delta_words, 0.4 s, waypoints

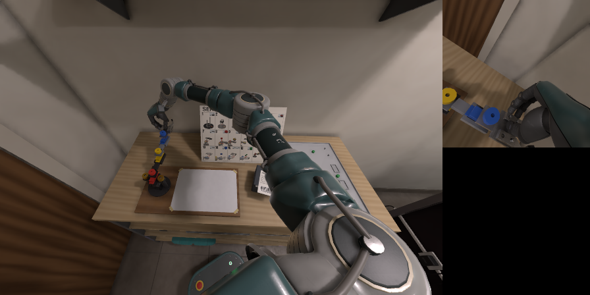R -284 478 531, 1 100 2, -99 0 13, 10, tips 16 33 124, 24 57 126, 7 58 126, -10 43 55, -22 42 50. Base. Head -29 50. Camera 685, 0 77 64, 100 0 0

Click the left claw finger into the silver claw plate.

R right 0 open 6t500496500i500504500m500503500r500500500l500500500 B500499500 E500500
